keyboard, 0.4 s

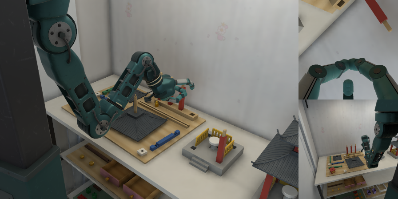R 150 540 1007, 74 44 50, 9 -81 58, 16, tips 0 -5 153, 6 3 154, -32 19 152. Base. Camera 732, 1 50 87, 100 -2 0

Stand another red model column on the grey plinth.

> a15 r6 w35 i14 e4 j8 z18
